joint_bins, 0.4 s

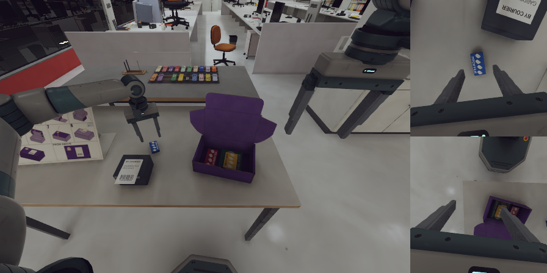R joints 114 48 -80 123 -61 104 -100, 442 -224 1134, 0 0 -100, 0 100 0, 114. L joints 88 52 -94 97 88 -85 76, 625 340 864, 0 0 -100, -52 86 0, 72. Torso joints 653. Base. Head 7 44. Camera 137 11 1382, 71 9 -70, 12 -99 0

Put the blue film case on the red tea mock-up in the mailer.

128 128 128 128 128 128 128 228 121 127 127 126 123 135 129 144 128 128 128 128 128 128
